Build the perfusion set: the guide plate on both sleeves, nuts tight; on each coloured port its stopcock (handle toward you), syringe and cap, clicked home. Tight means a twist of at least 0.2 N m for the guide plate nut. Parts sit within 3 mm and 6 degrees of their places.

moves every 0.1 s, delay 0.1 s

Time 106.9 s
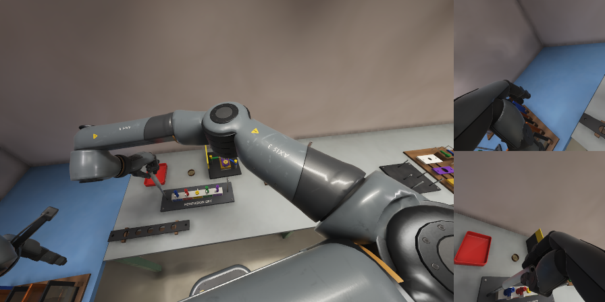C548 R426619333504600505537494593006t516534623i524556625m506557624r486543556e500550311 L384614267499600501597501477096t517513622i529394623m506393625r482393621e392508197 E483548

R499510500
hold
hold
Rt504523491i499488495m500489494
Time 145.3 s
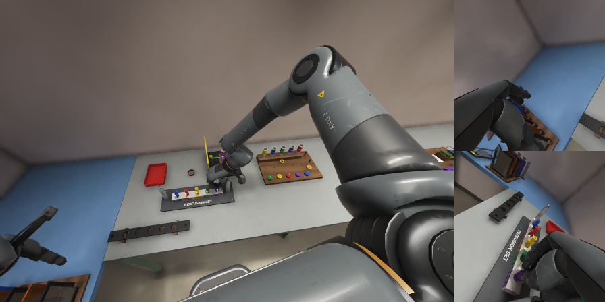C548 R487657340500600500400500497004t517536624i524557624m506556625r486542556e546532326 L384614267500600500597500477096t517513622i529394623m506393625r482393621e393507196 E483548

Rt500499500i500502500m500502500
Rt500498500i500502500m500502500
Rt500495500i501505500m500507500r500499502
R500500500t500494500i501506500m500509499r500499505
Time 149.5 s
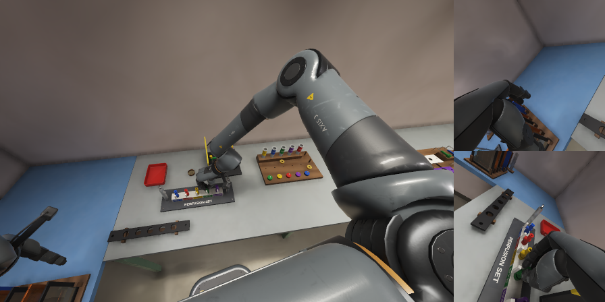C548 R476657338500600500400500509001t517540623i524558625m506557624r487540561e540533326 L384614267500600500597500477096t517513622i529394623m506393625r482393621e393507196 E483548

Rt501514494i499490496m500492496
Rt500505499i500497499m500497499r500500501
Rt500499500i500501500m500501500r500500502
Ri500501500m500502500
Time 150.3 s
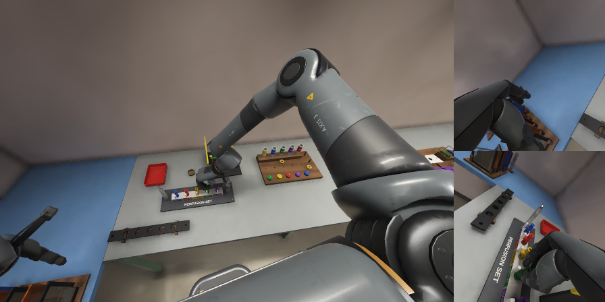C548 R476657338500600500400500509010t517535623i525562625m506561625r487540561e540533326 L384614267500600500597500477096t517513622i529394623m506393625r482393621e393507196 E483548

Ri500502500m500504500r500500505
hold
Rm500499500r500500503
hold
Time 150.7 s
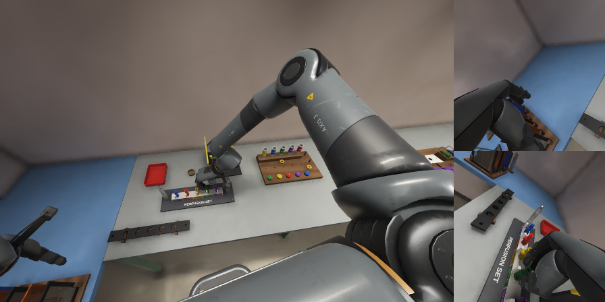C548 R476657338500600500400500509018t517530623i525564625m506564625r487540566e540533326 L384614267500600500597500477096t517513622i529394623m506393625r482393621e393507196 E483548

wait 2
R500499500
R500491500
R499482500
R489482499500503500500
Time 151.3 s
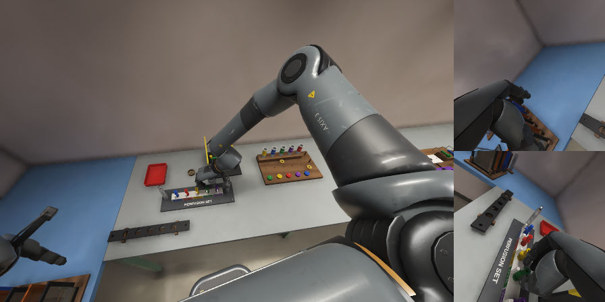C548 R476654338500600500400500509018t517530623i525564625m506564624r487540566e539531326 L384614267500600500597500477096t517513622i529394623m506393625r482393621e393507196 E483548

R478488496500505500500
R472495495500506500500
R474499497500506500500
R484504498
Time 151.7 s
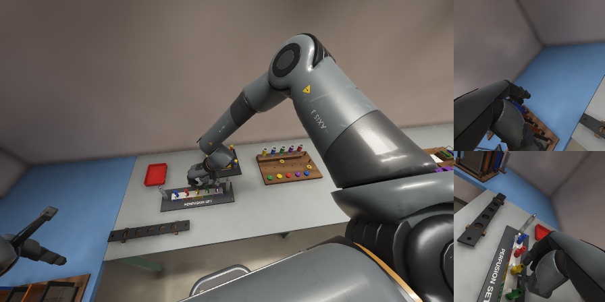C548 R465650337500600500402500518018t517530623i525564625m506564624r487540566e532527323 L384614267500600500597500477096t517513622i529394623m506393625r482393621e393507196 E483548

R495508500
R501511500
R501513500
R500512500
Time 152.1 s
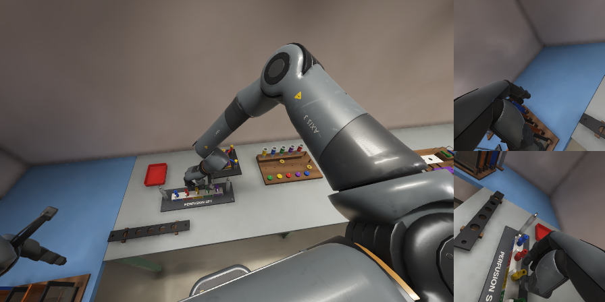C548 R464654337500600500402500518018t517530623i525564625m506564624r487540566e530532324 L384614267500600500597500477096t517513622i529394623m506393625r482393621e392507196 E483548

R500510499
hold
hold
hold
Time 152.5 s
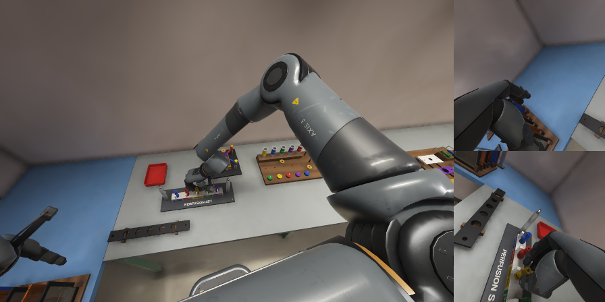C548 R464657336500600500402500518018t517530623i525564625m506564624r487540566e531534325 L384614267500600500597500477096t517513622i529394623m506393625r482393621e393507196 E483548

hold
Rt500502500i500496499m500497500
Rt500504500i499494499m500495500
Ri499495500m500495500
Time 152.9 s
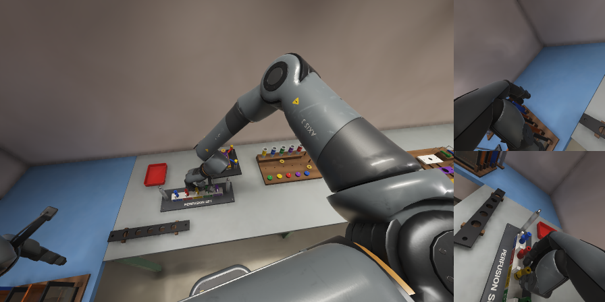C548 R464657336500600500402500518013t517531623i525561624m506562625r487540566e531534325 L384614267500600500597500477096t517513622i529394623m506393625r482393621e393507196 E483548

R500500500t500503500i500496500m500495500
Rt500503500i500501500m500495500
Rt500503500m500495500
R500500500500497500500t500503500m500495500
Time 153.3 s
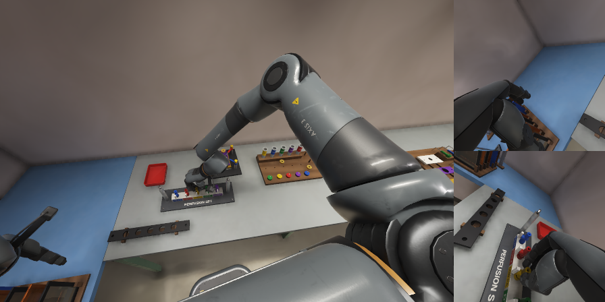C548 R464657337500600500402500518006t517535623i525560625m506556625r487540566e531534325 L384614267500600500597500477096t517513622i529394623m506393625r482393621e393507196 E483548

R500500500500493500500t500499500m500499499
R500500500500491500500t501508497i500495499m500496497r500500499
R500500500500492500500t502517494i499491497m500492495r500500497
R501500500500495500500t502521492i499489496m500490495
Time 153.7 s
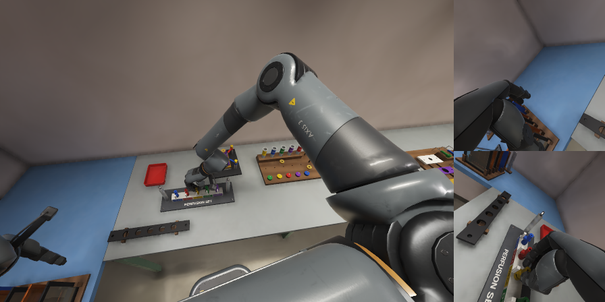C548 R464657337500600500400500507002t518537623i525559624m506554624r487540565e529534324 L384614267500600500597500477096t517513622i529394623m506393625r482393621e393507196 E483548

Rr500500497
Ri499489496r500500497
R500499500r500500497
Rr500500497
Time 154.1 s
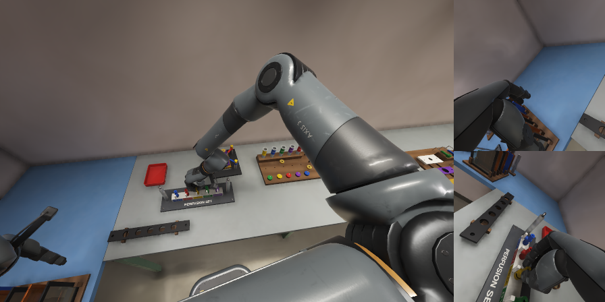C548 R464657337500600500400500506001t518538623i525559624m506553624r487540561e528534324 L384614267500600500597500477096t517513622i529394623m506393625r482393621e393507196 E483548

R500499500500497500500r500500497
R500499500500494500500
R500499500500492500500
R500499500500493500500t501518493r500501499
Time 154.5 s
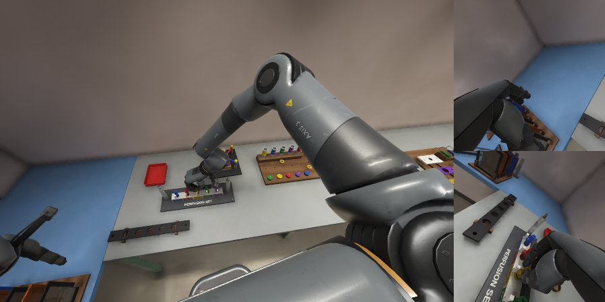C548 R464657337500600500400500498001t518538623i525559624m506553624r487540558e527534323 L384614267500600500597500477096t517513622i529394623m506393625r482393621e393507196 E483548

R500499500500496500500
R500500500500498500500
Rr500501499
hold
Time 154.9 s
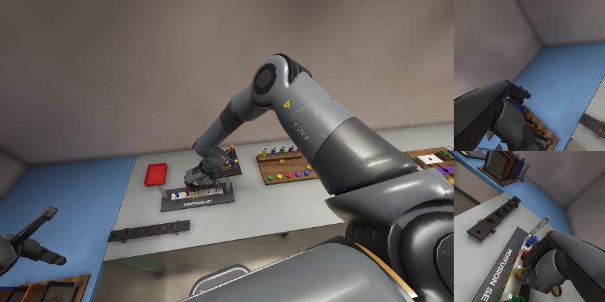C548 R464657337500600500400500494001t518538623i525559624m506553624r487541557e526534323 L384614267500600500597500477096t517513622i529394623m506393625r482393621e393507196 E483548

Rt500514495i499491497m500494497
Rt500505498i500497499m500498499
Rt500499500i500501500m500501500r500499501
Rt500499500i500501500m500501500
Rt500499500i500502500m500501500
Rt500498500i500502500m500502500
Rt500495500i500505500m500506500r500500501
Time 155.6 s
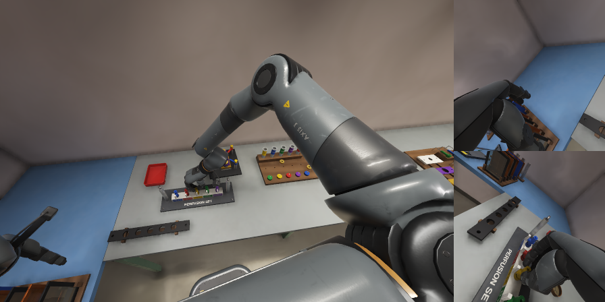C548 R464657337500600500400500494006t518536623i525562624m506556624r487541558e526534323 L384614267500600500597500477096t517513622i529394623m506393625r482393621e393507196 E483548

Rt500494500m500509500r500499505
Rr500499506
Ri500499500m500503500r500499506
Rr500500504
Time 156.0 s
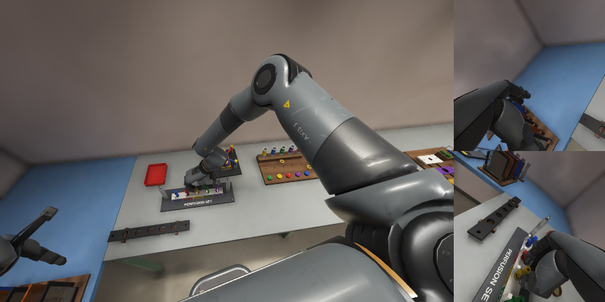C548 R464657337500600500400500494018t518530623i525565624m506564624r487540564e526534323 L384614267500600500597500477096t517513622i529394623m506393625r482393621e393507196 E483548

Rt499499501i500499500
hold
Rr500500501
R500498500
R500490500
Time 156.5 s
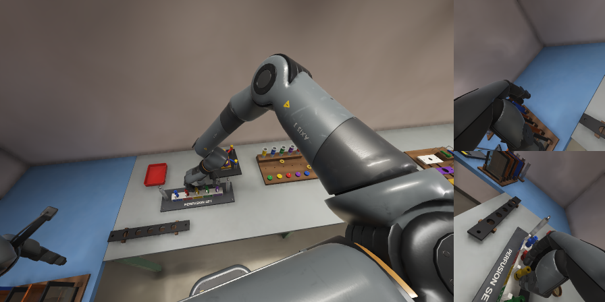C548 R464657337500600500400500494018t517529624i525564624m506564624r487540567e526534323 L384614267500600500597500477096t517513622i529394623m506393625r482393621e393507196 E483548

R499482500500501500500
R491482499500508500500
R482486498500515500500
R478493496500517500500
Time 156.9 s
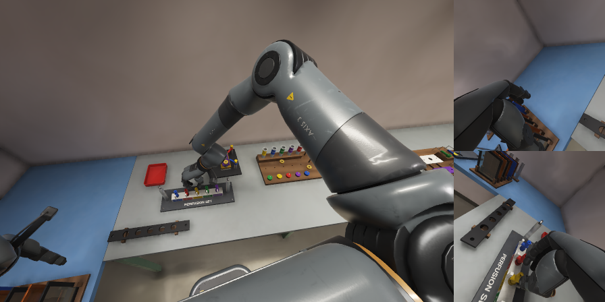C548 R460650336500600500400500505018t517529624i525564624m506564624r487540567e524527321 L384614267500600500597501477096t517513622i529394623m506393625r482393621e392507196 E483548

R478498496500518500500
R478500496500518500500
R479500496501518500500
R479500496501518500500
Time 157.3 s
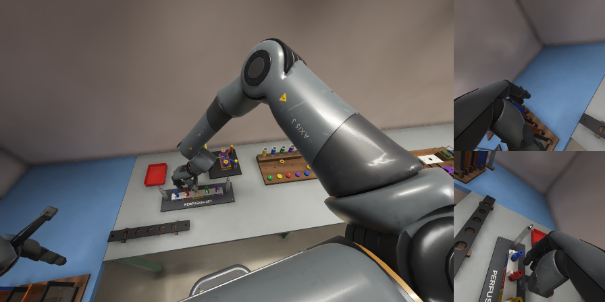C548 R452650335500600500404500529018t517529624i525564624m506564624r487540567e521528320 L384614267500600500597500477096t517513622i529394623m506393625r482393621e393507196 E483548

R479500496500518500500
R478499496500518500500
R479500497501517500500
R487505498501510500500e495512500
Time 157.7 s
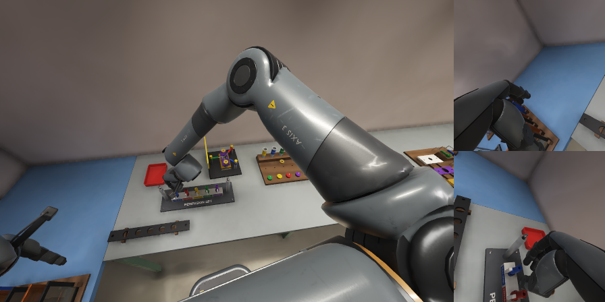C548 R441650333500600500417500556018t517529624i525564624m506564624r487540567e513530316 L384614267500600500597500477096t517513622i529394623m506393625r482393621e393507196 E483548

R496510499500503500500e503515505
R501512500e507516507
R501513500e506516506
R501512500
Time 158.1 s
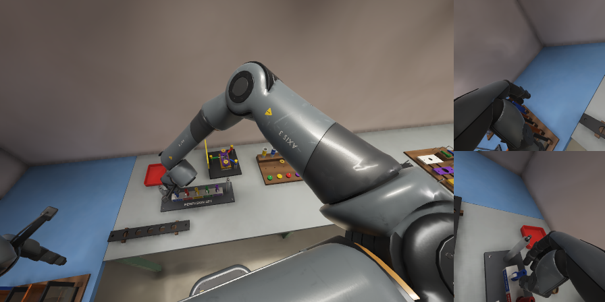C548 R440655332500600500419500558018t517529624i525564624m506564624r487540567e514537318 L384614267500600500597500477096t517513622i529394623m506393625r482393621e392507196 E483548

R500509499
R500505500
R500502500
hold
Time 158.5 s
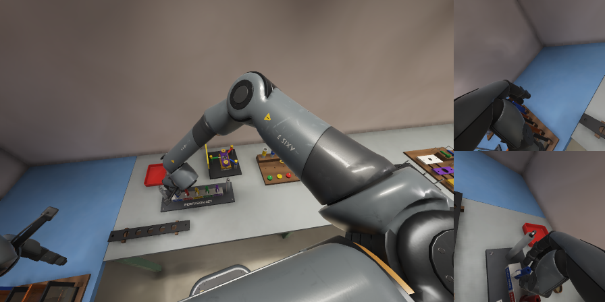C548 R440657333500600500419500558018t517529624i525564624m506564624r487540567e514540319 L384615267500600500597500477096t517513622i529394623m506393625r482393621e393508196 E483548

hold
Rt500504500i500498500m500498500
Rt500506500i500496500m500496500
Rt500506500i500496500m500496500
